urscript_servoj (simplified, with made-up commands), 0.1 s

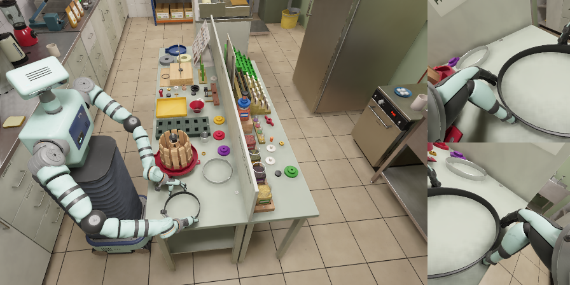R joints 42 50 -52 55 116 -40 -12, 566 -321 20, -8 33 -94, 97 25 1, 75, tips 8 -4 104, 15 84 105, 3 82 105. L joints 70 -9 -92 44 47 -68 143, 511 -151 18, 14 -31 -94, -92 -38 -1, 76, tips 8 6 104, 16 -84 105, 3 -82 105. Torso joints 322. Base. Camera 673 -872 1221, 3 67 -74, 100 -5 0
right: servoj([0.7408, 0.8654, -0.9160, 0.9640, 2.0274, -0.6978, -0.2046])
right: rq_move(18)
right: set_thumb([0.008, -0.004, 0.104])
right: set_index([0.015, 0.084, 0.105])
right: set_middle([0.003, 0.082, 0.105])
left: servoj([1.2264, -0.1522, -1.6117, 0.7664, 0.8175, -1.1807, 2.4928])
left: rq_move(13)
left: set_thumb([0.008, 0.006, 0.104])
left: set_index([0.016, -0.084, 0.105])
left: set_middle([0.003, -0.082, 0.105])
set_torso([0.322])
set_base([0.000, 0.000, 0.0000])

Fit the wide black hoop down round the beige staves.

right: servoj([0.7404, 0.8647, -0.9190, 0.9699, 2.0245, -0.6940, -0.2006])
right: rq_move(24)
right: set_thumb([0.012, -0.003, 0.104])
right: set_index([0.017, 0.083, 0.105])
left: servoj([1.2268, -0.1589, -1.6117, 0.7584, 0.8165, -1.1758, 2.4904])
left: rq_move(18)
left: set_thumb([0.012, 0.005, 0.105])
left: set_index([0.018, -0.082, 0.105])
